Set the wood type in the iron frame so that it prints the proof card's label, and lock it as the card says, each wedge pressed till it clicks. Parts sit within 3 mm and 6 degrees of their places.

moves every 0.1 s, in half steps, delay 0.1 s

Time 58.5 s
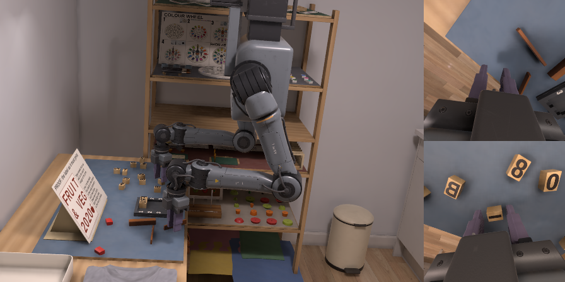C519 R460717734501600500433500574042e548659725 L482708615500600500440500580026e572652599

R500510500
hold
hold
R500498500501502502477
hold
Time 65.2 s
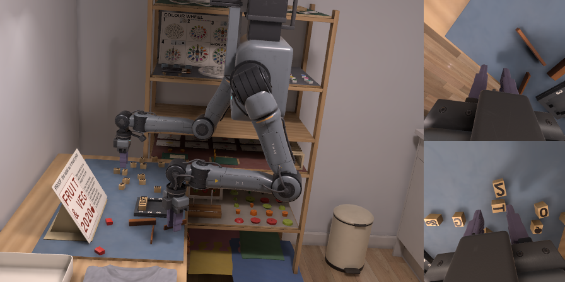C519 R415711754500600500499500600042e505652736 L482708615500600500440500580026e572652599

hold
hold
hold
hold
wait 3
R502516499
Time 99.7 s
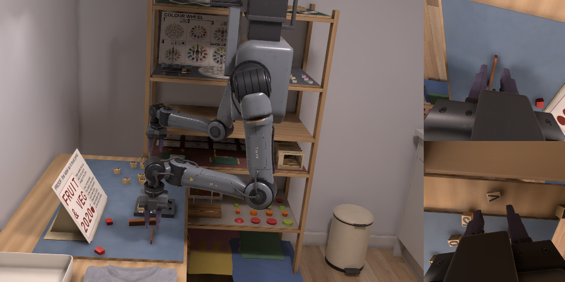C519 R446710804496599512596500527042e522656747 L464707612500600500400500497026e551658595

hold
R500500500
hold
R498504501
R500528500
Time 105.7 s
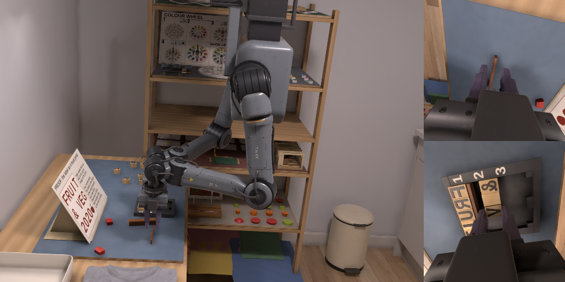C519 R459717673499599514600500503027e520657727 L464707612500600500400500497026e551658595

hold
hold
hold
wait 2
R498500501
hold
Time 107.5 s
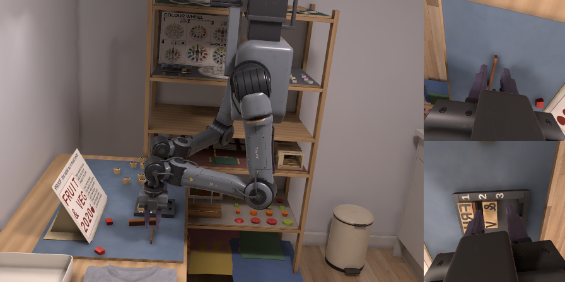C519 R462710686497599512598500520042e523658739 L464707612500600500400500497026e551658595

R527494617497456497500
R527496617497456499500
R525498618497456499500
R525500618499456498500
R525500618499456498500
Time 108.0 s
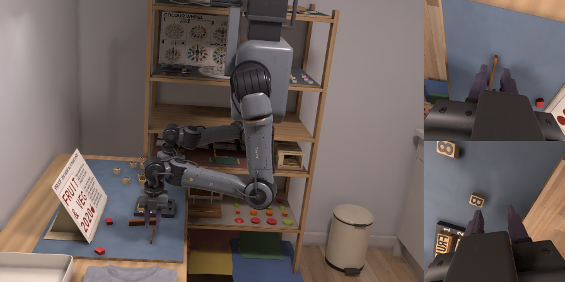C519 R468709716495600507584500555042e550657751 L464707612500600500400500497026e551658595

R525500618499456498500
R528500619498456496500
R526502620498456496500
R526502620498456496500
R527504617500456496500
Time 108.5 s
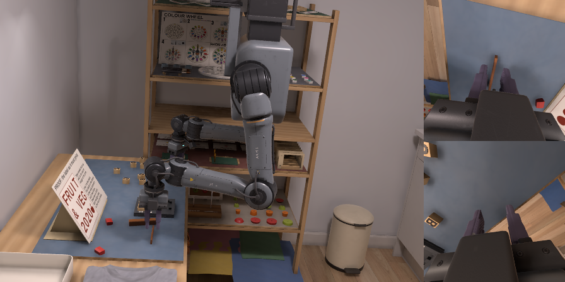C519 R476708753495600502549500587042e566656730 L464707612500600500400500497026e551658595

R527504617500456496500
R527504617498456496500
R524504616498456496500
R522506613500456496500
R520506603501460497500
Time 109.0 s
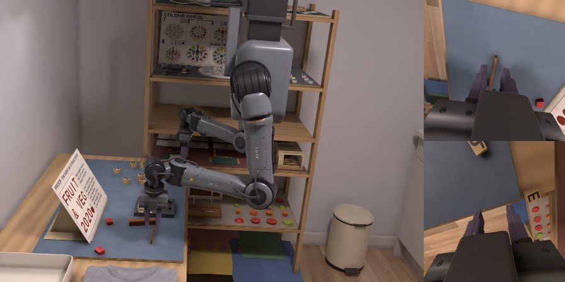C519 R484709786498600500509500600042e550659721 L464707612500600500400500497026e551658595

R516504585501468497500
R510506557499478498500
R505506535499486498500
R500504515
hold
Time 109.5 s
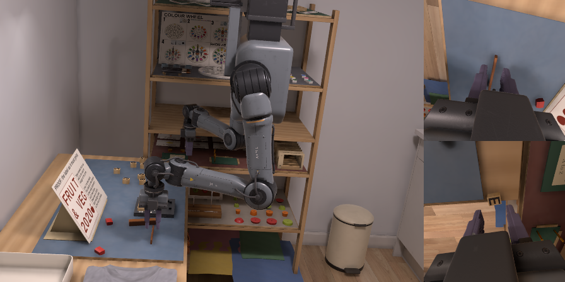C519 R488710804500600500485500599042e540660730 L464707612500600500400500497026e551658595

hold
hold
hold
R499528498501498502500
R499554498501496502500
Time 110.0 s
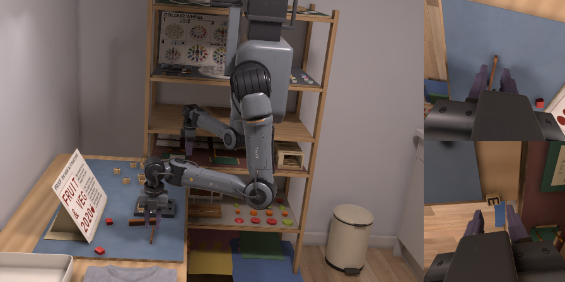C519 R488711804500600500485500599042e540660730 L464707612500600500400500497026e551658595

R501552497
R500534500
R498520501
R500512500
hold
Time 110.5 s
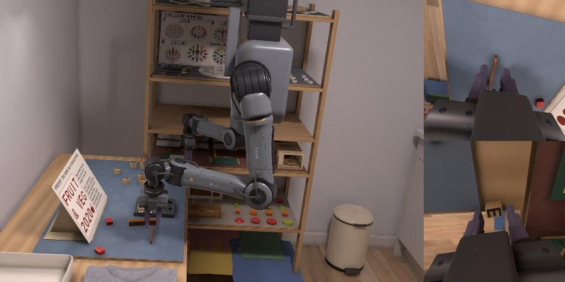C519 R488722804500600500484500599042e540660729 L464707612500600500400500497026e551658595

hold
R500500500500500500477
hold
hold
hold
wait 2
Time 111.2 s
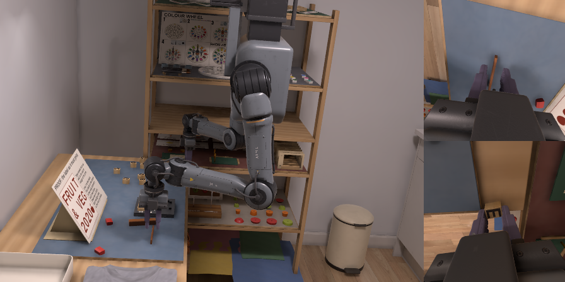C519 R488722804500600500484500599028e540660729 L464707612500600500400500497026e551658595

hold
hold
R500484500500500500490
R499468498
R498464490500504500500
R495464478500508500500
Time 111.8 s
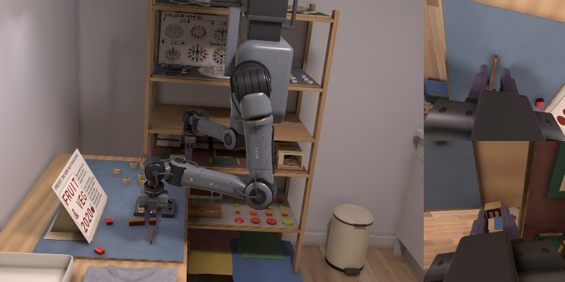C519 R488718804500600501484499599027e540660729 L464707612500600500400500497026e551658595

R490464454499516498500
R487464431499524498500
R481472410500532500500
R478480394498538501500
R478488387498540501500
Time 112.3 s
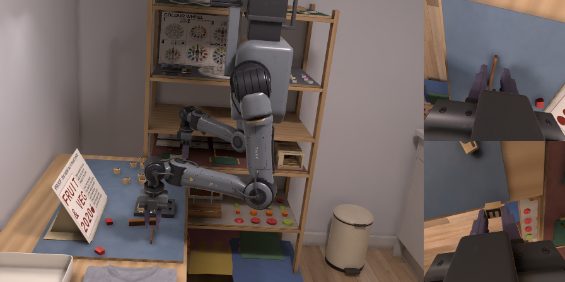C519 R484708786500600501507499600027e548659724 L464707612500600500400500497026e550658595

R476494388498540501500
R476498388498540501500
R473498387498540501500
R475500386498540501500
R476500388498540501500
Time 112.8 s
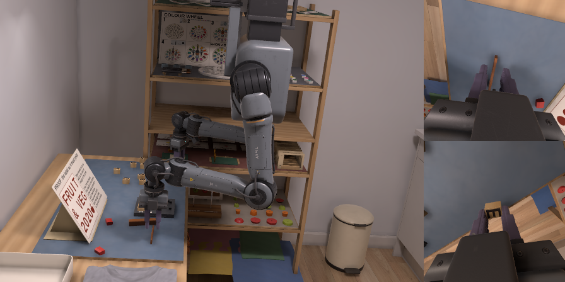C519 R478707754500600501544499590027e563657726 L464707612500600500400500497026e550658595

R475500386500542500500
R473500387500542500500
R474500389498540501500
R473502387498540501500
R473502387498540501500
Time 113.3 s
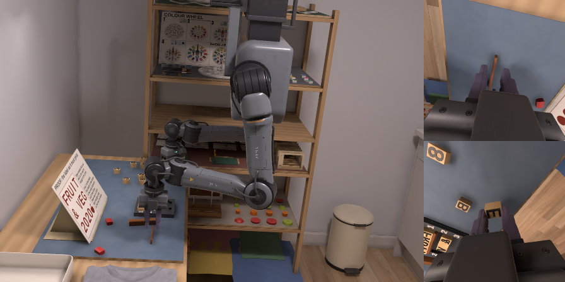C519 R472707722500600500575500566027e560657740 L464707612500600500400500497026e551658595

R471502388498540501500
R471502388500542500500
R473504387500542500500
R474504389500540500500
R474504389498540501500
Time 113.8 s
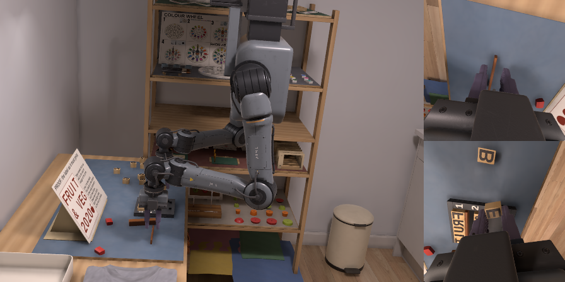C519 R465708691500600501595499532027e540659740 L464707612500600500400500497026e551658595

R475502401499534503500
R481502419500528500500
R488504444500522500500
R493504466498514501500
R498502486
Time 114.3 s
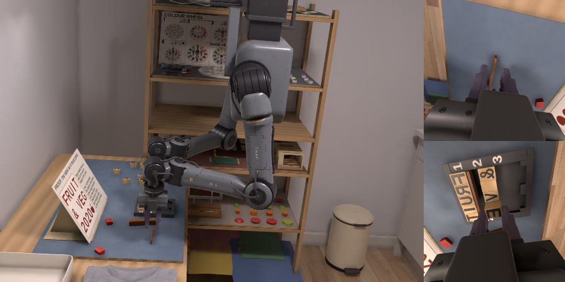C519 R460709669500600501600500506027e525659727 L464707612500600500400500497026e551658595

R498500496
hold
hold
R498514501
R498528501
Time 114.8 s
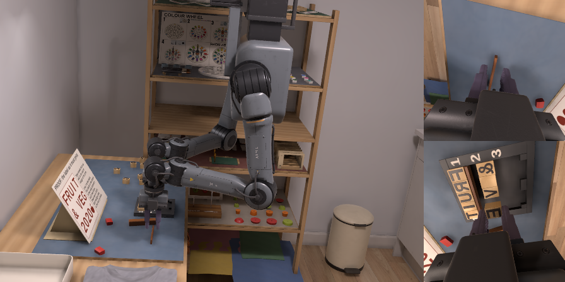C519 R460709667500600500600500503027e525659725 L464707612500600500400500497026e551658595

R500532500
R500528500
R499520503
R499512503
R500506504
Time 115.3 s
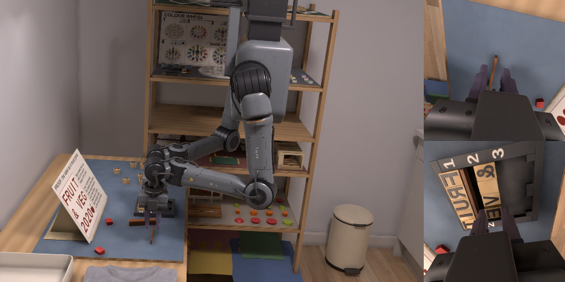C519 R459717668500600500600500503027e528659721 L464707612500600500400500497026e551658595

R500502504500500500510
R500500504502500499506
hold
R500500500500500500500
hold
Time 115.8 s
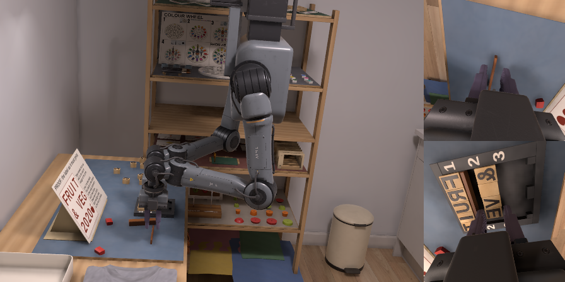C519 R459717668500600501600500503037e528659722 L464707612500600500400500497026e551658595

hold
hold
hold
hold
hold
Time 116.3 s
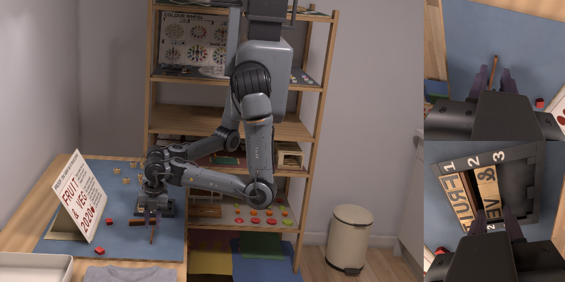C519 R459717668500600500600500503033e528659722 L464707612500600500400500497026e551658595

hold
R500486500
R501474502
R493474510
R489480518500502500509
R479484536
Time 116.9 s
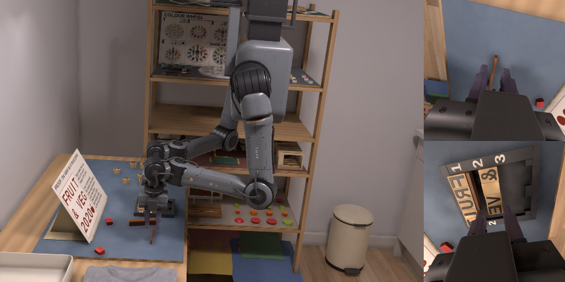C519 R458712670500600500600500503033e527659724 L464707612500600500400500497026e551658595

R466484557500504500500
R453486576500506500500
R445490588500506500500
R443494594500506500500
R442498596500506500500
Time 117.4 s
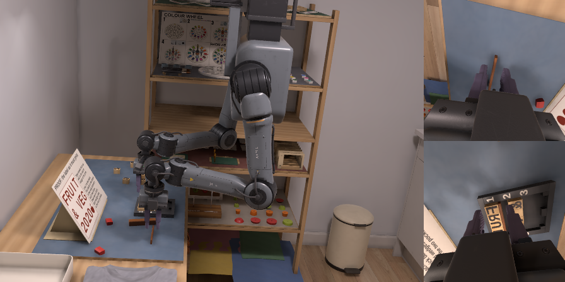C519 R447709689500600500600500499042e525659728 L464707612500600500400500497026e551658595

R442500594502506499500
R442500594503506501500
R442502594501506502500
R444504591500506500500
R450504579500506500500
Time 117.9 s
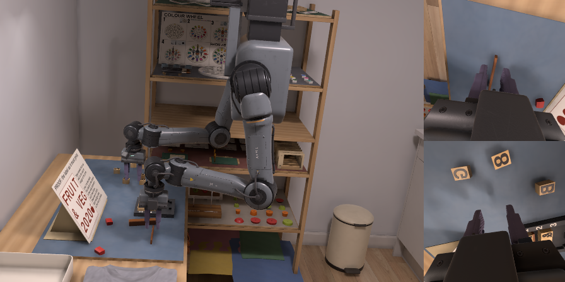C519 R432709713500600500600500493042e519657729 L464707612500600500400500497026e551658595

R456504568501504502500
R471506548
R483506530502502499500
R493504514
hold
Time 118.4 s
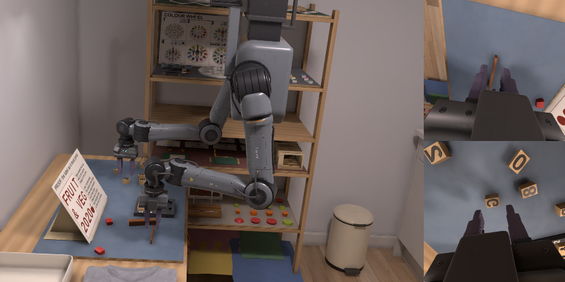C519 R422711729501600500599499490042e510655729 L464707612500600500400500497026e551658595

R500500500
hold
R500502500
R500516500499502503500
R500530500
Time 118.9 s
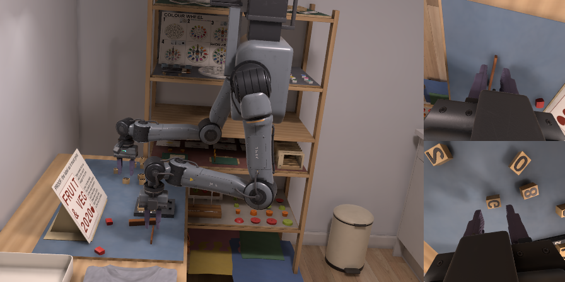C519 R422711729500600501599500490042e510655729 L464707612500600500400500497026e551658595

R500534500
R500532500
R500522500
R500512500
R498504501
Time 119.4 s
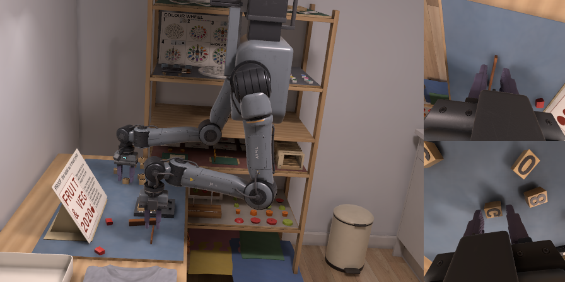C519 R422719729500600500599500489042e510654726 L464707612500600500400500497026e551658595

R500502500
hold
R500500500500500500477
hold
hold
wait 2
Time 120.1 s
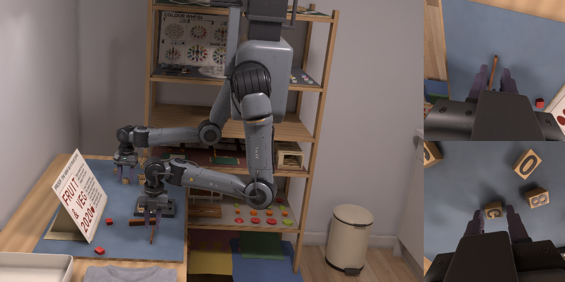C519 R422719730499600500599501489042e510654726 L464707612500600500400500497026e551658595

hold
hold
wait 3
R500484500
R501470497
R505468491
